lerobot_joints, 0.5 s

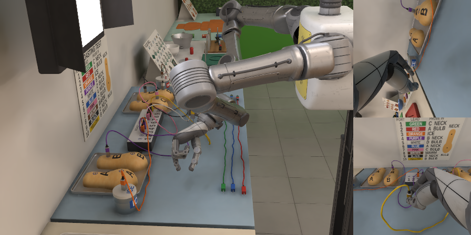R joints 70 67 -113 139 -8 -61 156, 502 -122 153, 16 55 -82, 96 -27 0, 1, tips 17 38 134, 18 62 135, 7 49 68, -12 47 60. L joints 82 41 -118 133 37 -109 106, 502 211 108, 1 67 -74, -100 1 0, 13, tips 15 -30 134, 16 -71 136, 7 -47 80, -11 -43 71. Torso joints 806. Base. Camera 355 1358 801, 13 -90 -41, -99 -12 -5
{"right_j1.pos": 70.4, "right_j2.pos": 66.6, "right_j3.pos": -113.5, "right_j4.pos": 139.1, "right_j5.pos": -8.4, "right_j6.pos": -61.2, "right_j7.pos": 156.4, "right_grip.pos": 1, "right_thumb_x.pos": 16.5, "right_thumb_y.pos": 37.8, "right_thumb_z.pos": 133.6, "right_index_x.pos": 17.6, "right_index_y.pos": 61.8, "right_index_z.pos": 135.3, "right_middle_x.pos": 7.2, "right_middle_y.pos": 49.0, "right_middle_z.pos": 67.6, "right_ring_x.pos": -11.5, "right_ring_y.pos": 47.0, "right_ring_z.pos": 59.9, "left_j1.pos": 81.8, "left_j2.pos": 40.8, "left_j3.pos": -118.0, "left_j4.pos": 133.0, "left_j5.pos": 36.6, "left_j6.pos": -109.2, "left_j7.pos": 105.9, "left_grip.pos": 12, "left_thumb_x.pos": 15.2, "left_thumb_y.pos": -30.3, "left_thumb_z.pos": 134.1, "left_index_x.pos": 16.0, "left_index_y.pos": -71.2, "left_index_z.pos": 135.9, "left_middle_x.pos": 7.1, "left_middle_y.pos": -47.2, "left_middle_z.pos": 79.8, "left_ring_x.pos": -10.6, "left_ring_y.pos": -43.5, "left_ring_z.pos": 71.4, "t1.pos": 805.7, "forward.pos": 0.0, "left.pos": 0.0, "turn_left.pos": 0.0}

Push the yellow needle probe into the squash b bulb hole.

{"right_j1.pos": 73.2, "right_j2.pos": 64.1, "right_j3.pos": -111.5, "right_j4.pos": 138.3, "right_j5.pos": -2.7, "right_j6.pos": -62.9, "right_j7.pos": 156.3, "right_grip.pos": 0, "right_thumb_x.pos": 19.6, "right_thumb_y.pos": 58.6, "right_thumb_z.pos": 125.4, "right_index_x.pos": 21.5, "right_index_y.pos": 39.9, "right_index_z.pos": 125.6, "right_middle_x.pos": 7.1, "right_middle_y.pos": 48.2, "right_middle_z.pos": 67.7, "right_ring_x.pos": -11.6, "right_ring_y.pos": 47.1, "right_ring_z.pos": 60.0, "left_j1.pos": 81.8, "left_j2.pos": 40.9, "left_j3.pos": -118.0, "left_j4.pos": 133.0, "left_j5.pos": 36.5, "left_j6.pos": -109.1, "left_j7.pos": 105.8, "left_grip.pos": 12, "left_thumb_x.pos": 15.0, "left_thumb_y.pos": -30.6, "left_thumb_z.pos": 134.0, "left_index_x.pos": 15.8, "left_index_y.pos": -70.9, "left_index_z.pos": 135.8, "left_middle_x.pos": 7.0, "left_middle_y.pos": -47.3, "left_middle_z.pos": 80.0, "left_ring_x.pos": -10.6, "left_ring_y.pos": -43.6, "left_ring_z.pos": 70.9, "t1.pos": 805.8, "forward.pos": 0.0, "left.pos": 0.2, "turn_left.pos": 0.0}
